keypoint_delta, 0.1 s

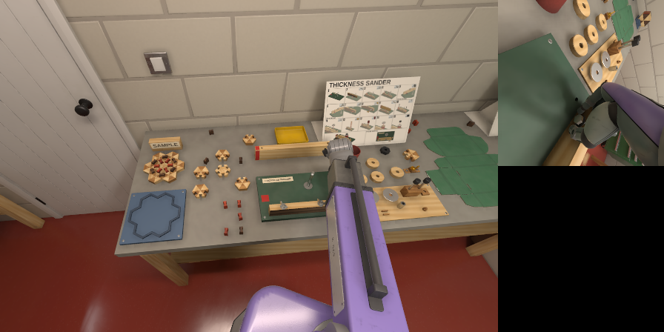R 349 783 435, -27 87 -42, 95 31 3, 9, tips 16 27 123, 16 68 123, 7 34 83, -8 30 75, -17 31 65. Base. Camera 829, 0 80 60, 100 0 0

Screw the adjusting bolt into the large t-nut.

R509502500481489499487497499t500499500i498505500m500502503r500501502l499501504 B500500500
